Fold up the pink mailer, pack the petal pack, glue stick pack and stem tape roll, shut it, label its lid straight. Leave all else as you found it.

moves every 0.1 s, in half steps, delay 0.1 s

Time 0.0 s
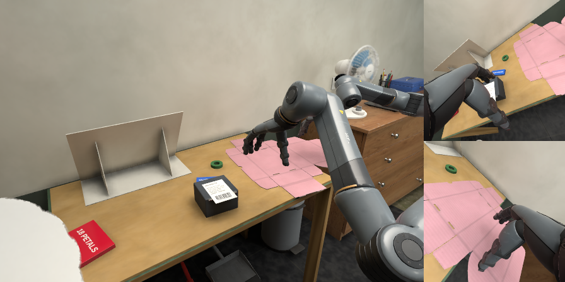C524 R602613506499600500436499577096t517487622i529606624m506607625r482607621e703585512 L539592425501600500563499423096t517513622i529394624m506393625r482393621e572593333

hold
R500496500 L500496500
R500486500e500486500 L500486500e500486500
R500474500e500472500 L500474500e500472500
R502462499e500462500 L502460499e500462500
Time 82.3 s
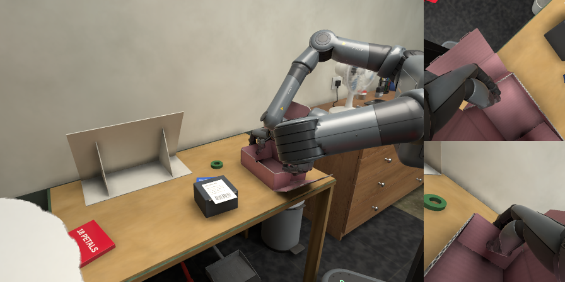C524 R542630514487594530460467585016t516526623i525558624m506559624r487541562e602524512 L566627466459565564481425563000t517460623i524449624m506451623r487454618e542559378

R498498504492500498500t502519495i499492498m500492497r500500499
R497498502t502520494i499491497m500491497
Rt502522493i499490496m500491496
Rt503523493i499489496m500490496r500501499
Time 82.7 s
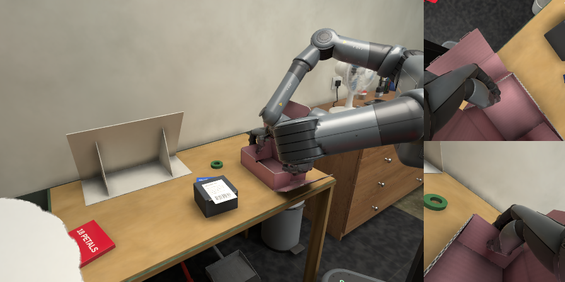C524 R542630514488596525459472587013t516528623i524557624m506558624r487541561e604523515 L566627466459565564481425564000t517460623i524449624m506451623r487454618e542559378

hold
Rt503525492i499489496m500489495
R499502503496500498500r500500499
R499506503493500495500t504526491i499488495m500489494
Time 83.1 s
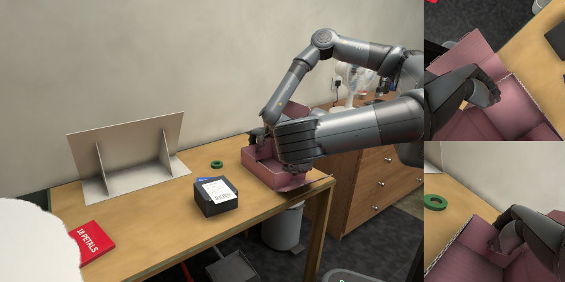C524 R542630514488596525459473587012t516528623i524557624m506557624r487542560e604523515 L566627466459565564481425563000t517460623i524449624m506451623r487454618e542559378

R499510503490500494500t504527490m500488494r500500498
R499514503488500495500t504528490i499487495r500501498
R499518503487500494500i499488495
R499522503487500494500t504527490m500489495r500501499
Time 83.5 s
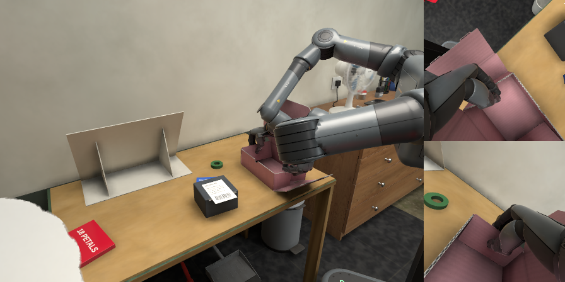C524 R542630514492598518458481589011t516529623i524556624m506556623r487542558e606523518 L566627466459565564481425563000t517460623i524449624m506451623r487454618e542559378

R499526503486500492500
R501528502486500492500t504526491i499489496r500500499
R501530502m500490496
R503532501i499490496
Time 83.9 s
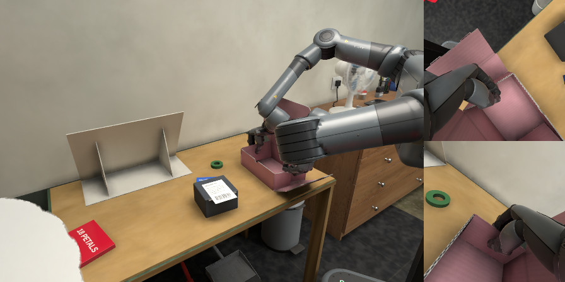C524 R542631514495599510458489590009t515530623i524556623m506556623r486543557e608524520 L566627466459565564481425563000t517460623i524449624m506451623r487454618e542559378

R502532499
R502532499
R503532501
hold
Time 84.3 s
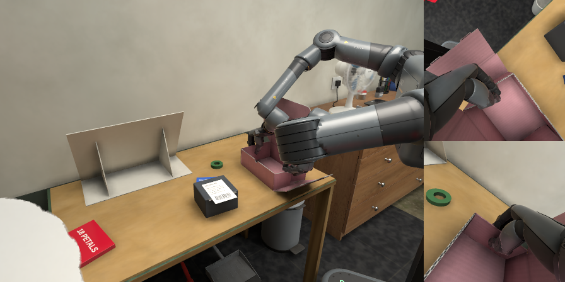C524 R542632514496600509458490590005t515534622i524556623m506556623r486543556e608525520 L566627466459565564481425563000t517460623i524449624m506451623r487454618e542559378

hold
Rt504518493
Rt504516494i499491497m500492496
R503530501t504513496i499493498m500493497
R503534501t503510497i500494498m500495498
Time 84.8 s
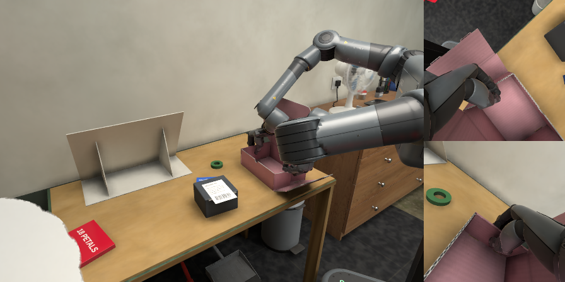C524 R542633514495600509458490590003t515536621i524555623m506556623r486543556e608525520 L566627466459565564481425563000t517460623i524449624m506451623r487454618e542559378

R503534501t503508498i500495498
R503536498499500498500t503507498m500496499
R503538498505500501500i500497499m500497499
R503538498512500505500t502507498
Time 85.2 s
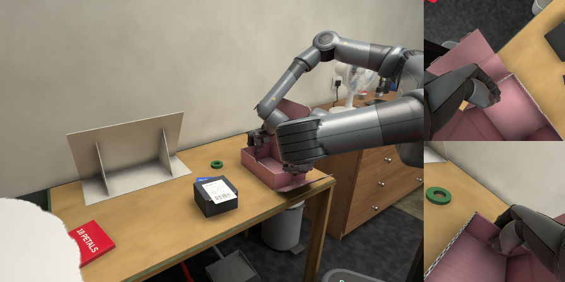C524 R541634515496599509458490590005t516534622i524555623m506555623r486543555e607526520 L566627466458565564481425563000t517460623i524449624m506451623r487454618e542559378

R505538497514500508500t502507499
R505538497514500508500t502507499m500498500
R503538498514502508500
R503538498515502510500i500499500
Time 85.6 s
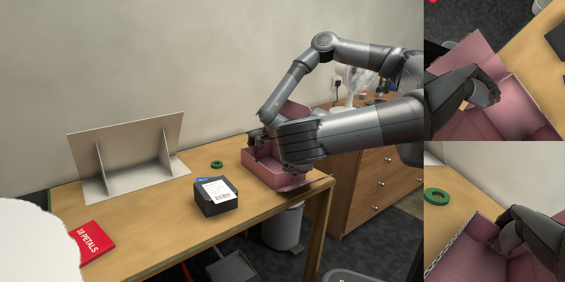C524 R541634515492598520458478588006t516532622i524554623m506555623r486544556e604527516 L566627466459565564481425563000t517460623i524449624m506451623r487454618e542559378

R503538498515500510500
R503538498515500510500
R502538499510502508500
R503538501t502509498r500499499
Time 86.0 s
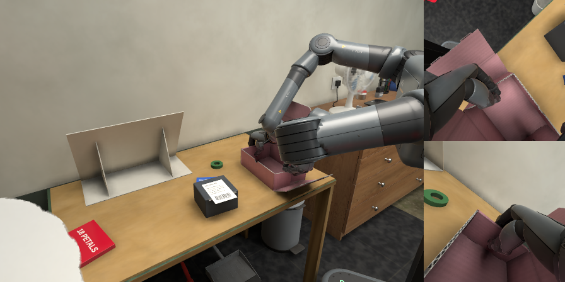C524 R541634515487594532459466584007t516530623i524554623m506554623r486544558e601528512 L566627466458565564481425563000t517460623i524449624m506451623r487454618e542559378

hold
hold
R501524502496502500500t502510497 L493500500493500495500
R502514503489502497500i500498499m500499499 L489494497487500489500
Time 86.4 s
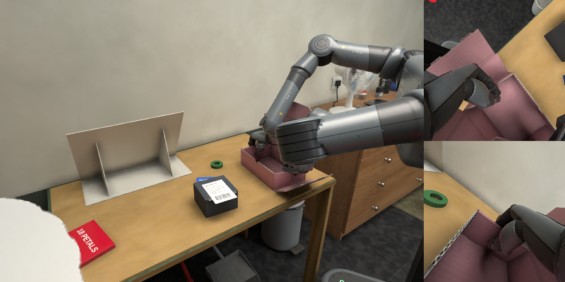C524 R541634515486593533459464584007t516530623i524554623m506554623r486545558e600529511 L566627466458565564481425563000t517460623i524449624m506451623r487454618e542559378

R500512504477502493500 L486484496484498488500
R500512507464504486500 L488474495484500488500
R500512507455502482500r500499499 L494464494489500485500
R500514507454502481500t501509498i500497499m500497499 L498454492493500483500
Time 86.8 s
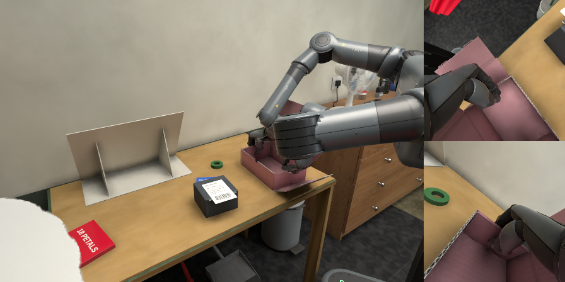C524 R541634515494598518458481589007t516532622i524555623m506555623r486544556e605526517 L564624464464574557475434571000t517460623i524449624m506450624r487449621e542555379

R500514504454500481500 L499442491495498484500
R499514503458500483500 L501436490495498484500
R499512503473500490500i500496499m500496499 L502458492
R502510499488500495500 L501486497
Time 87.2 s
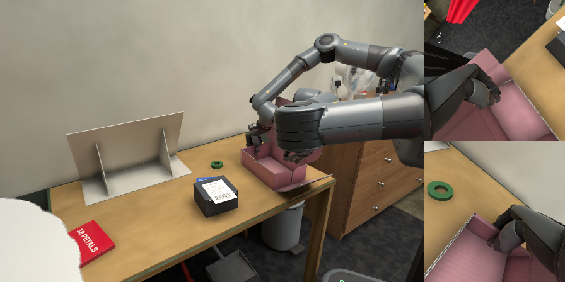C524 R541635515507599487458515590006t516533622i524555623m506555623r486543556e613528526 L565612462473580553467440573000t517460623i524449624m506450624r487449621e541549375

Rm500497499
hold
hold
hold
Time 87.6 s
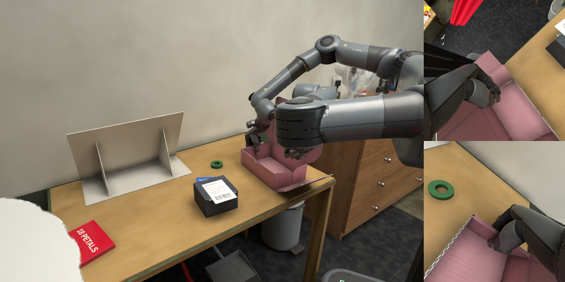C524 R541635515509598482459520589006t516532623i524554624m506554623r486543556e614529527 L565610461474581553466441573000t517460623i524449624m506450624r487449621e541548375

L498502501
hold
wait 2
L468496461493500495500
L438490421482500489500
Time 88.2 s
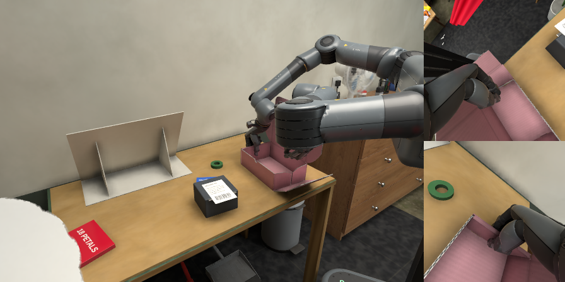C524 R541635516509598481459521589006t516532623i524554624m506554623r486543556e614529527 L562610459475582551466443575000t517460623i524449624m506450624r487449621e541548372

L423486404477500488500t501497499
L424486405476500486500
L425486407476500486500
L431486413478500490500
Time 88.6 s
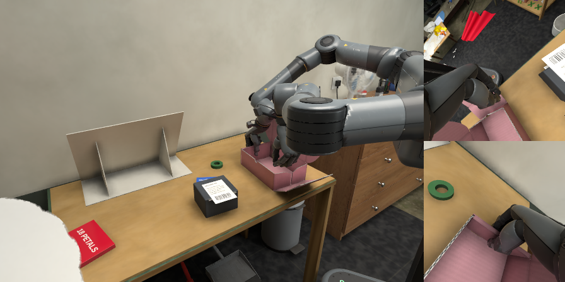C524 R541635515509598482459520589006t516532623i524554624m506554623r486543556e614529527 L549608441483591539461458582000t517460623i524449624m506450624r487449621e542543360

L456492445487500494500
L483498480
hold
hold
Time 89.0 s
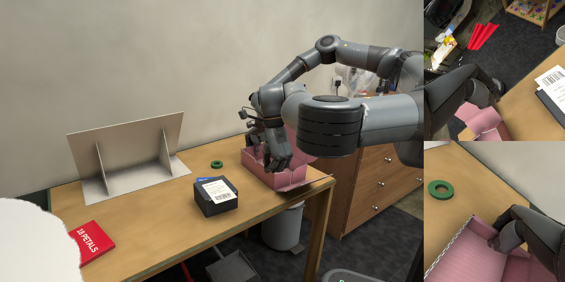C524 R541635515509598482459520589006t516532623i524554624m506554623r486543556e614529527 L541606431486594532460465585000t517460623i524449624m506450624r487449621e544541352

hold
R504508500508502482500t501513497i500495499m500496499
R505506501515502466500t503522492i499490496m500492496r500499501
R502506499517494465500t503529488i499487494m500489494
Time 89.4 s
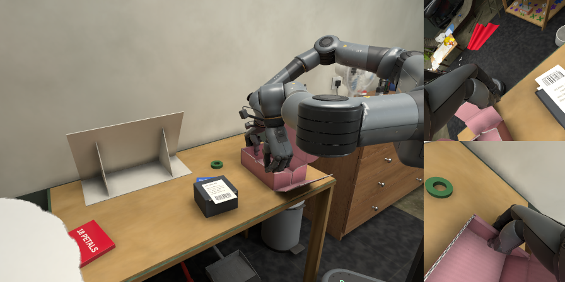C524 R542635516520597487462520590005t516533623i524554624m506554623r486543556e610531524 L541606431486594532460466585000t517460623i524449624m506450624r487449621e544541352

R496506493513486471500m500488494
R484506484509472483500t504530487i499486494m500487493
R469506471505458493500
R465506465501452497500t505530487m500488494r500501499
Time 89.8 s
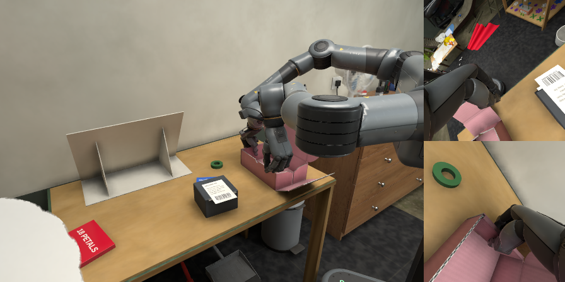C524 R540635514533594497451519585004t515533623i524553623m506553623r487542557e605533519 L541606431486594531460466585000t517460623i524449624m506450624r487449621e544541352

R468506461499452498500
R474506460499452498500
R479506457499452498500
R484506453499452498500
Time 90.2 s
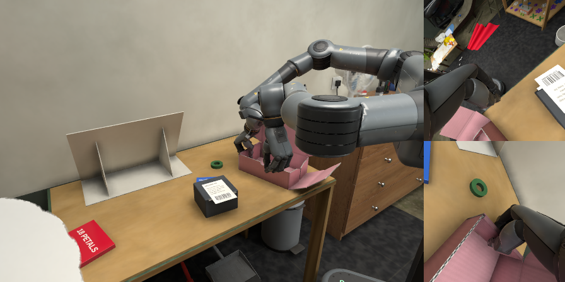C524 R532635506532594511423519560004t516533623i524553623m506553624r486543556e603533516 L541606431486594532460466585000t517460623i524449624m506450624r487449621e544541352

R486506452501452497500e493494488
R492506451501452497500e494492490
R497506451499452498500
R500506449499452498500
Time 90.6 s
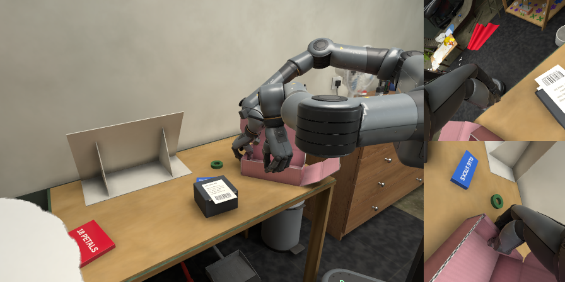C524 R530635498527594520408519535004t516533623i524553623m506553624r486543556e602531515 L541606431486594532460466585000t517460623i524449624m506450624r487449621e544541352

R504506451499452498500
R511506452499452498500
R516506451499452498500
R521506453501452497500
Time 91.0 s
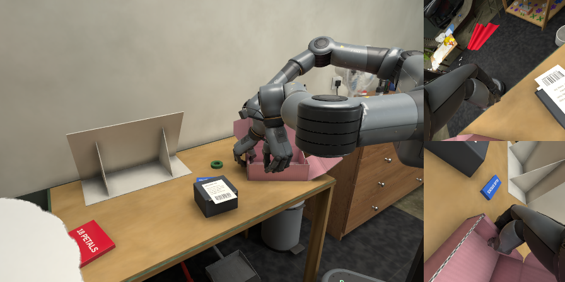C524 R530635489519594528402519501004t516533623i524553623m506553624r486543556e603530515 L541606431486594532460466585000t517460623i524449624m506450624r487449621e544541352

R524506454501452497500
R527506454501452497500
R530506457499452498500
R535506461499452498500
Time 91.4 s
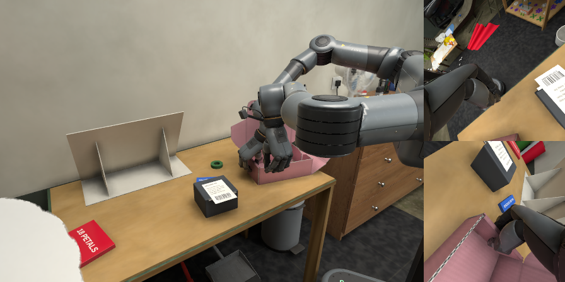C524 R534635480508594533407519468004t516533623i524553624m506553624r486543556e604529517 L541606431486594532460466585000t517460623i524449624m506450624r487449621e544541352

R537508464502454499500
R526506478502470499500
hold
hold
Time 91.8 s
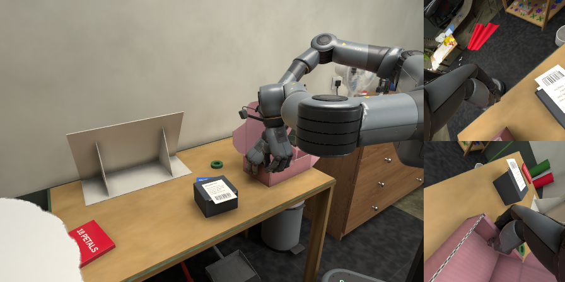C524 R539635474499594534419519445004t516533623i524553623m506553624r486543556e606528519 L541606431486594532460466585000t517460623i524449624m506450624r487449621e544541352

hold
R500500500500500500500
hold
hold
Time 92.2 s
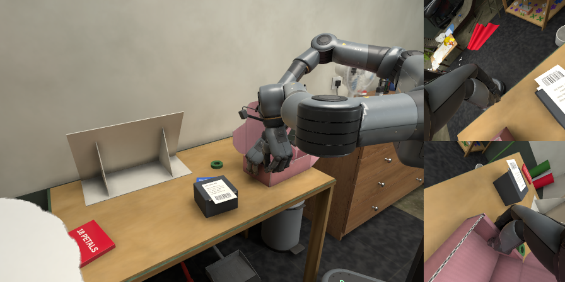C524 R539635474499594534419519445004t516533623i524553624m506553624r486543556e606528519 L541606431486594532460466585000t517460623i524449624m506450624r487449621e544541352

hold
Rt505527489i499488495m500489494
Rt502513496i500494498m500495497
Rt500499500i500501500m500501500
hold
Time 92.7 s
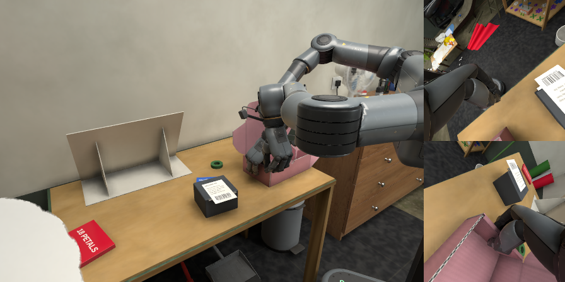C524 R539635474499594534419519445005t516532623i524554624m506553624r486543556e606528519 L541606431486594532460466585000t517460623i524449624m506450624r487449621e544541352

Rt500499500i500502500m500502500
Rt500499500i500502500m500502500
Rt500497500i500504500m500504500 L500500500
Rt501493499i501510500m500511500r500498504
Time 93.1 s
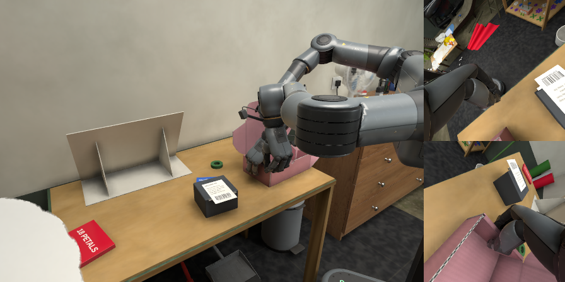C524 R539635474499594534419519445010t516530623i524556624m506555624r486543556e606528519 L541606431486594532460466585000t517460623i524449624m506450624r487449621e544541352

Rt501495500i501509501r500499505
Rt501499501i501507501r500499505
Rt500502501m500503501r500499506
hold
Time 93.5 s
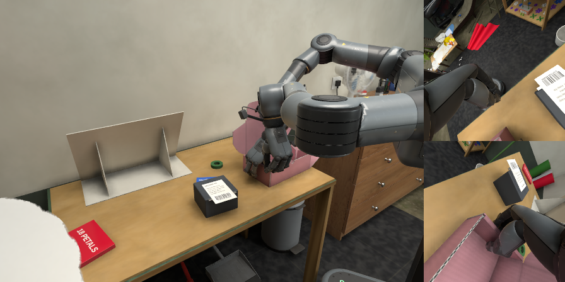C524 R539635474499594534419519445025t517524623i525566625m506566624r487542561e606528519 L541606431486594532460466585000t517460623i524449624m506450624r487449621e544541352

Rr500499504
hold
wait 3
R502498499
R502498499501500497500
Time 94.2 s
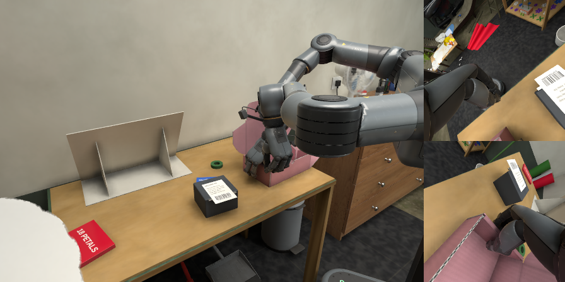C524 R539635474499594534419519445024t517526624i525567625m506567625r487540566e606527519 L541606431486594532460466585000t517460623i524449624m506450624r487449621e544541352

hold
hold
R503482498i500501500
R505462497t500494500i501506500m500506500
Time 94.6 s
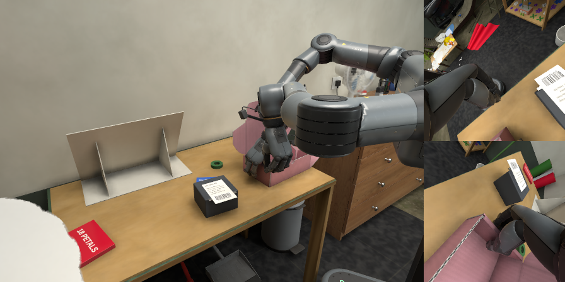C524 R539635474500594534419520445024t517526624i525567625m506567625r487540566e606527519 L541606431486594532460466585000t517460623i524449624m506450624r487449621e544541352

R503450498t500492500i501508500m500508500
R503442501498502501500
R512412509496508500500 Lt500498499
R524384514493518500500
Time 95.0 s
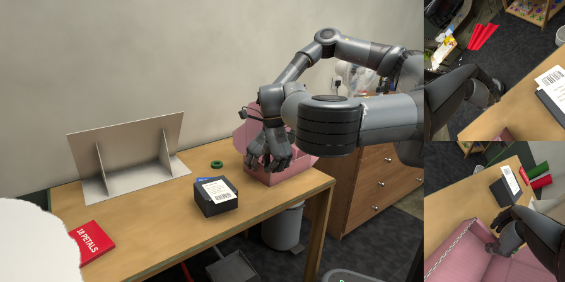C524 R540623474500594534418519446039t517519624i526575625m506575625r487540566e612519522 L541606431486594532460466585000t517460623i524449624m506450624r487449621e544541352

R536390518491530501500
R543416521488542500500e562448519 Lt501497499
R548440527483556498500e561456518
R553458532480566498500
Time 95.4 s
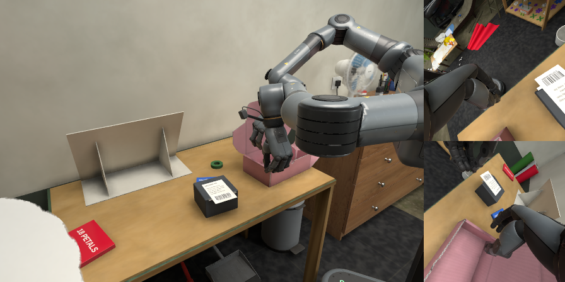C524 R547603477505596527409516462040t516519624i526575625m506575625r487540566e623510526 L541606431486594532460466585000t517460623i524449624m506450624r487449621e544541352

R554474533480572498500
R556488532482574497500
R553496532482572497500
R553500532485572497500
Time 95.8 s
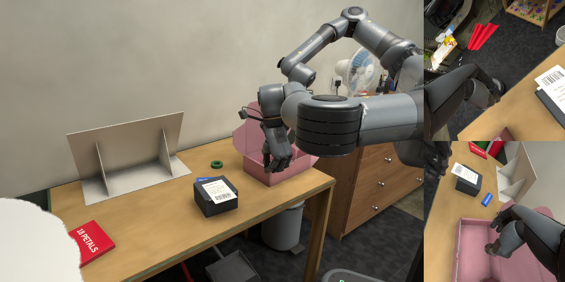C524 R560597484516599504402515516040t516519624i526575625m506575625r487540566e638504531 L541606431486594532460466585000t517460623i524449624m506450624r487449621e544541352

R553502532486574496500e536492507
R555502531486574496500e534494506
R554500529487574494500e533498509
R554500529489574493500e531502510
